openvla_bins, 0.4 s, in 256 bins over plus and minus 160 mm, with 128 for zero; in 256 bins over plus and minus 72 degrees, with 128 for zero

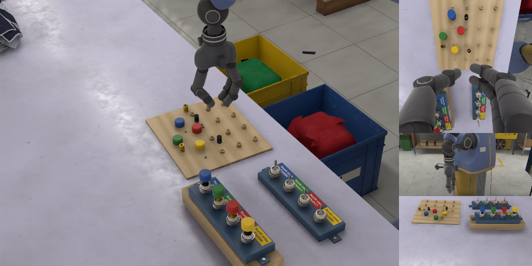R 48 -92 1777, 6 79 61, 92 -28 28, 17, tips 0 -21 177, 15 19 178, -15 19 178. Base. Camera 2124, -4 -78 -62

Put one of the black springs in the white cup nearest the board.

128 145 169 128 123 125 31 128 128 128 128 128 128 128 128 128 128 128 128
